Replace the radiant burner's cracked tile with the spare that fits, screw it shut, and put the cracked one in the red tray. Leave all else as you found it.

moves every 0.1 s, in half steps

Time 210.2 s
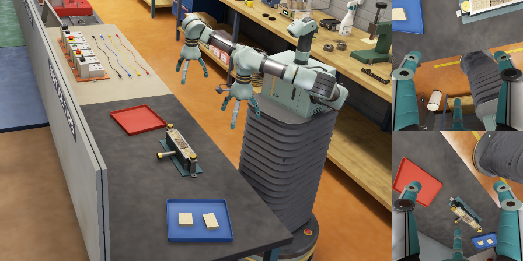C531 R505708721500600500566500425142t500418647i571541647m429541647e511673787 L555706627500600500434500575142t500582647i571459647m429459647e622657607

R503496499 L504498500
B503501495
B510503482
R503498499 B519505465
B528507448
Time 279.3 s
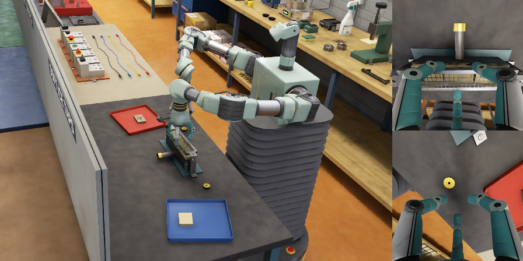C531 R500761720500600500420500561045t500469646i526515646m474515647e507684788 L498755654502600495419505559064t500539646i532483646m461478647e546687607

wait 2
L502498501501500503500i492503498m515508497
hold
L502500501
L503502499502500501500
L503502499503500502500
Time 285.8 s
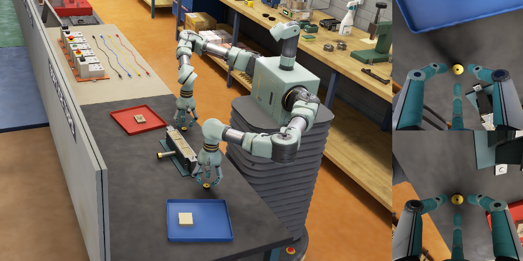C531 R503766712500600500406500534045t500469646i526515646m474515647e502686779 L529767601500600500408500460046t500531647i527485646m473484647e589699564

L501498503
hold
R502498501
R502502501 L502500501
R502516501 L503516499
R502534501 L503532499
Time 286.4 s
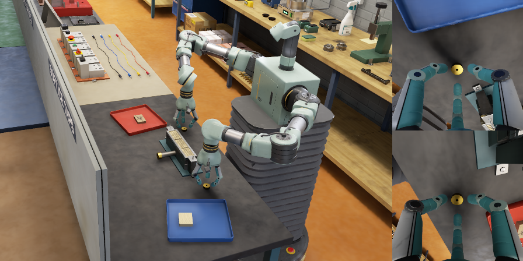C531 R503767712500600500406500534045t500469646i526515646m474515647e502687779 L529767601500600500408500460046t500531647i527485646m473484647e589700564

R502540501499500502500 L503540499
R502534501 L502534501
R502520501 L502520501
hold
hold
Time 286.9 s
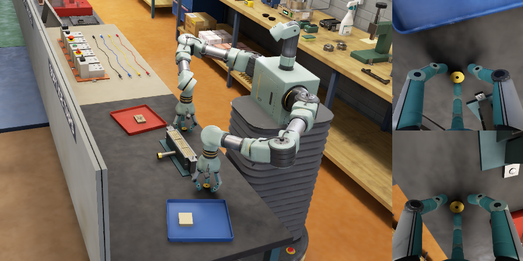C531 R503774712500600500406500534045t500469646i526515646m474515647e501691778 L529774601500600500408500460046t500531647i527485646m473484647e589704564

Rt500504500i497498500m504498500 Lt500496500i497502500m504502500
Rt500512500i490494500m511494500 Lt500488500i490506500m510506500
Ri490494500 Lt500488500i490506500m510506500
Rt500506500i495497500m504497500 Lt500494500i495503500m505503500
Rt500507497i490495496m510494496 Lt500492497i490505496m510506496
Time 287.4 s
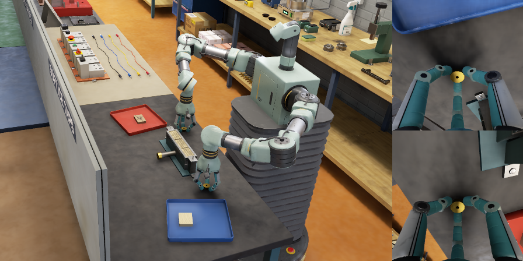C531 R503774712500600500406500534026t500479647i518510647m482511647e501691778 L529774601500600500408500460026t500520647i518490647m481489647e589704564

Rt500514493i482490490m518489489 Lt500484492i480511488m521512488
Rt500516493i480489489m521488488 Lt500475486i470517479m530518479
Rt500517492i479488487m522487486 Lt500475485i470517478m531518477
R502496501t500517491m522487486 Lt500476486m530517478
R502484501t500517491i478488486 L502484501i471517479
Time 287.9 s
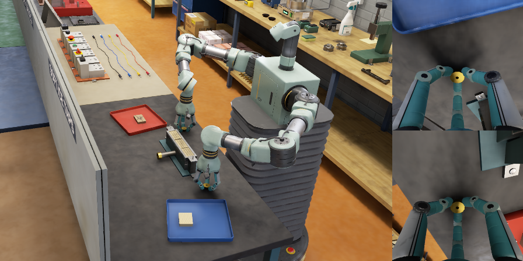C531 R503774712500600500406500534021t500481646i516509645m484509646e501691778 L529774601500600500408500460021t500517645i516491645m484490646e589704564

R502472501t500518491i478487486m523486485 L502470501
R502458501t500518491i477487485 L502456501
R503454502t500518490m524486484 L503454502
R502464501t500520489i475486483m526485482 L503466502
Rt500522487i472484480m528483479
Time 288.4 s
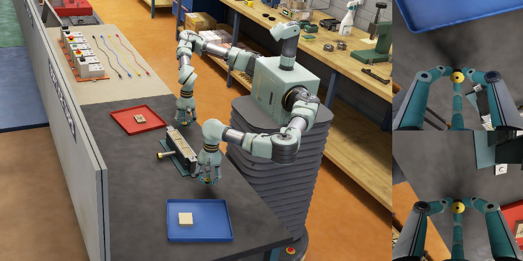C531 R503767712500600500406500534021t500482645i516509645m484510646e502687779 L529767601500600500408500460021t500517645i516491645m484490646e589700564

Rt500523487i471483479m529482478
hold
hold
R502486501500494500500 L500486504500494500500
R499472497500486500500 L499472506500486500500
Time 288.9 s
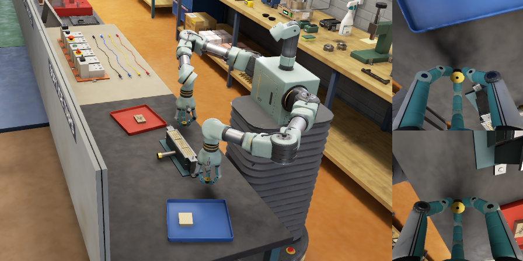C531 R503766712500600500405500532020t500482645i516509645m484510645e502686779 L529766601500600501409500459021t500517645i516491645m484490646e589699564

R497452494500476500500 L497454510500476500500
R496440491500468500500 L495444513500468500500
R494432487500462500500 L493436517498462499500
R491432483500458500500 L491434520498458499500
R487440474500458500500 L485438526500458500500
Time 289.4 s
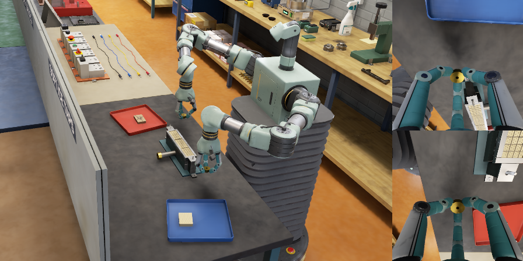C531 R502754709500600500400500510020t500482645i516509645m484510645e504678778 L528755604500600500420500439021t500517645i516491645m484490646e587694566

R480452466500458500500 L481448533500458500500
R475466456500458500500 L476462542500458500500
R468478447500456500500 L472476549500456500500
R463490440500456500500 L467486557499456502500
R462496437500458500500 L465494561500458500500
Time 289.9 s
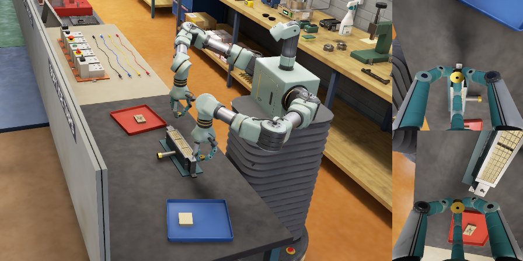C531 R495748698500600500403500474020t500482645i516509645m484510645e503673768 L521748614500600500447500415021t500517645i516491645m484490646e578692571

R462496437500460500500 L464496562500460500500
R465496441499462502500 L466496559500462500500
R473498450499468502500 L474498550499468502500
R480504463499474502500 L481502537499476502500
R490510481 L493510521500486500500
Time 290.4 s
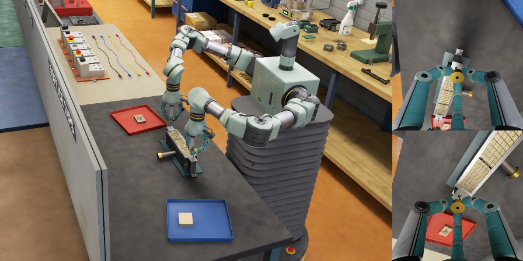C531 R488748686500600500413500451020t500482645i516509645m484510645e501673755 L514748625500600499470499405021t500517645i516491645m484490646e567693578

R498514492 L497514510
R501512498 L501510503t500477487m530518477
R502504501 L502504501
hold
hold
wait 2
